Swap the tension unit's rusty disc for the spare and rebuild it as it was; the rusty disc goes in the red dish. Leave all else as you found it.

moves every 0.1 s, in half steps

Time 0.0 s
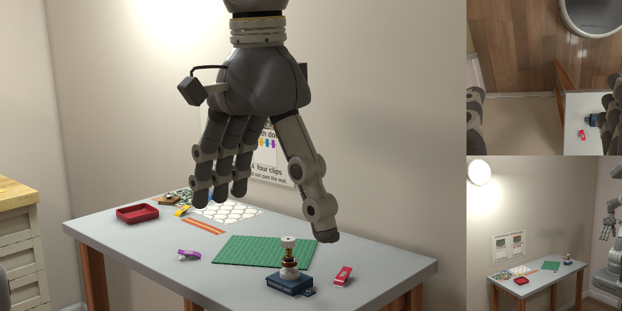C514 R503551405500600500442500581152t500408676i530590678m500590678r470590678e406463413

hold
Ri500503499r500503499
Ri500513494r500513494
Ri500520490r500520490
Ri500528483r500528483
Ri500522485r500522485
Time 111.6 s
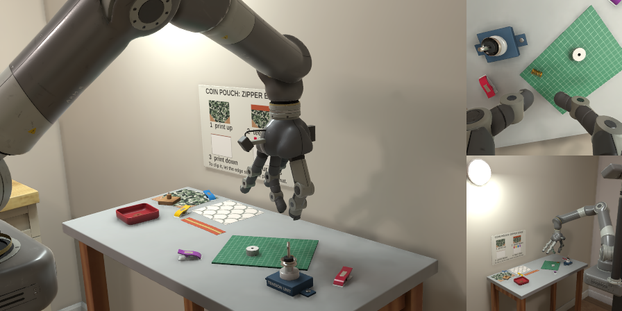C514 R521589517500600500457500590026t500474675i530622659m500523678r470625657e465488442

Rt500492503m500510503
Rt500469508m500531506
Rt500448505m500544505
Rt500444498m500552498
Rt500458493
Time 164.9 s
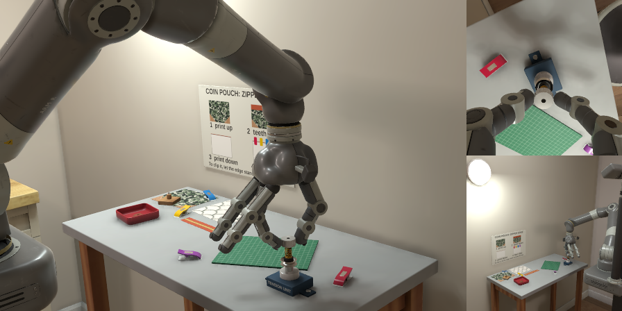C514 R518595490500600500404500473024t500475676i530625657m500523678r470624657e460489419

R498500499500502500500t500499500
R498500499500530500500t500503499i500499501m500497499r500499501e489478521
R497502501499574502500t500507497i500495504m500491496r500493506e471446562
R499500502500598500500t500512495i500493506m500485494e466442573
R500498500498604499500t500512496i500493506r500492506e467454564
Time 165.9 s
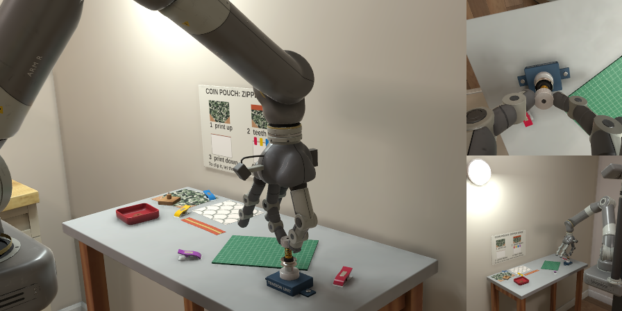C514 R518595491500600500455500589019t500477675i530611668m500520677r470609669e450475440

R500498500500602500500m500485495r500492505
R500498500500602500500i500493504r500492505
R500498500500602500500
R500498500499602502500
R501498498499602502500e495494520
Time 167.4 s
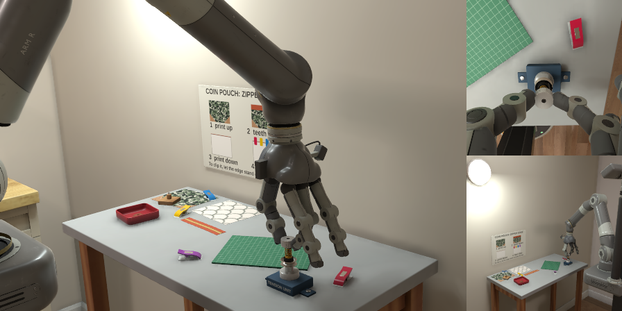C514 R518595490500600500551500414019t500477675i530599675m500520677r470598676e443469460

R498500499499602502500e496500514
R498500499500602500500
R498498499500602500500
R498500499500600500500
R497500501500602500500
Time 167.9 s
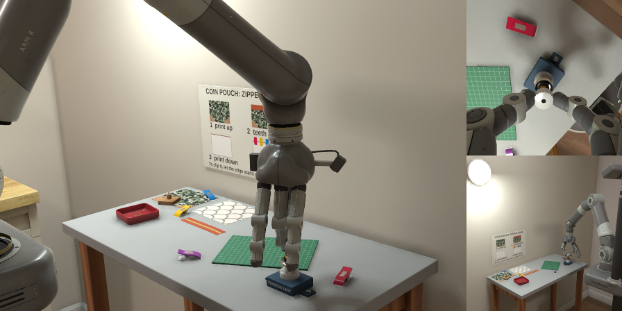C514 R518595490500600500456500410019t500477675i530599675m500519677r470598676e441469466

R497498501500602500500
R497500501500602500500
R497500501500588500500e496500514
R499500502500548500500
R500500500500514500500
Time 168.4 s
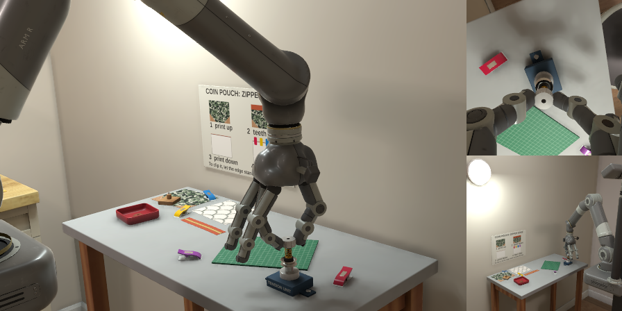C514 R518595490500600501405500470019t500477675i530599675m500519677r470598676e440469470

hold
hold
Rt500507498i500499500m500490497
Rt500502499i500499500m500498499
R499500502500498500500t500499500i500501500m500501500
R499500502500490500500t500498500i500501500m500502500
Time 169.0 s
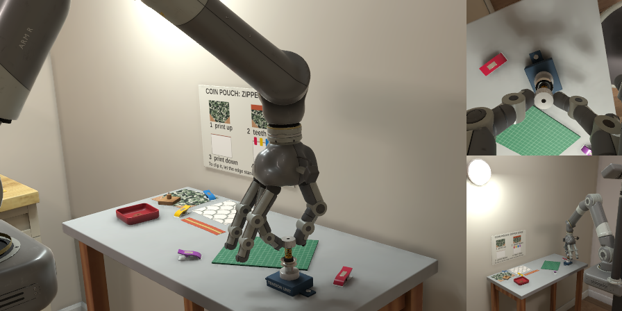C514 R518595490500600500405500469022t500476676i530599675m500521677r470598676e440469470

R500500500500456500500t500497500m500503500
R498500499500418500500t500496500m500503500
R499500497500402500500m500503500
R501498498500398500500t500498500i500503498r500503498
R502498501500398500500i500511494m500502500r500511494
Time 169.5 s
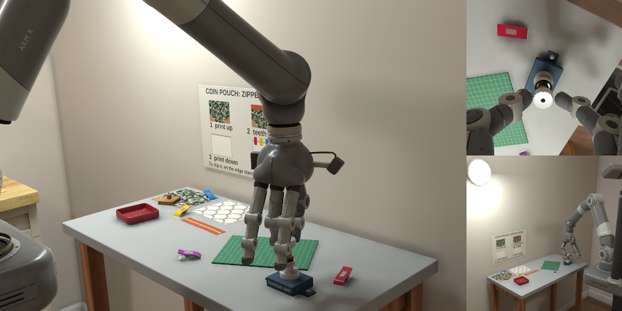C514 R518595490500600500458500409030t500472676i530600674m500525677r470599675e441469466

R502500501500400500500i500515491r500515491e509500475
R500500500500400500500i500514491m500502500r500515490
R501500498502398501500t500499500i500508494r500511492
R500500500502398501500i500505496r500511491
R500500500501400498500i500505496r500509492
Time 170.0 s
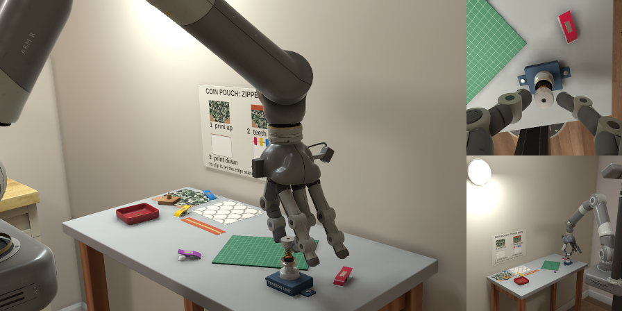C514 R518595490500600500552500415032t500471676i530615665m500527678r470620661e443469460

R500500500501400498500i500505496m500500501
R500500500500398500500i500505496r500504497e510504473
R500500500500398500500i500505496
R501500498500400500500i500505495
R499500502500400500500
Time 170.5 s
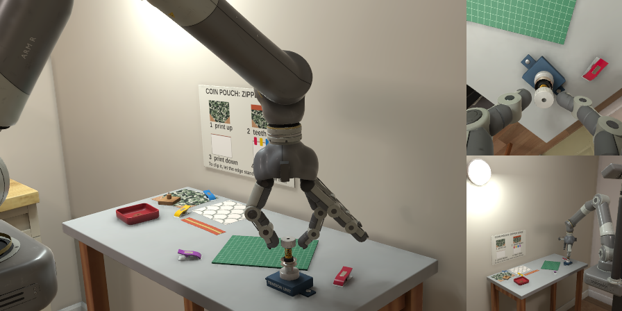C514 R518595490500600500599500487033t500471676i530621660m500527678r470625657e445470454

R501500503500396500500i500505496
R500500500499394502500i500503497
R500500500500394500500i500505496e512508470
R500500500500394500500i500502498
R498500499500394500500
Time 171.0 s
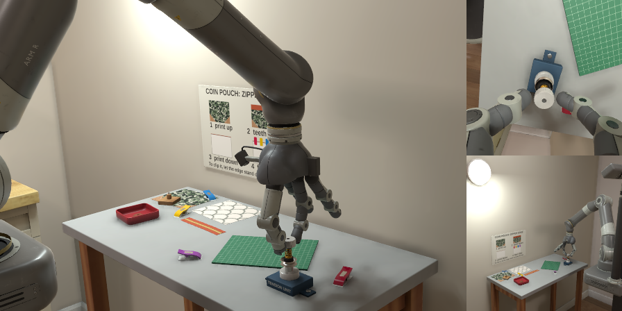C514 R518595491500600500554500584033t500471676i530624657m500527678r470625657e447472447

R499500502500396500500
R500500500500398500500
R499500497500398500500
R498500499500398500500e513514468
R499500502500408500500
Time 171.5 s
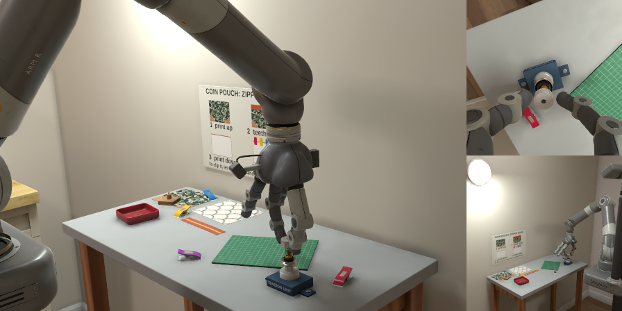C514 R518595491500600500459500591033t500471676i530625657m500527678r470625657e450474440

R500500500500448500500
hold
R500500500499500502500
hold
R500500500500500500500
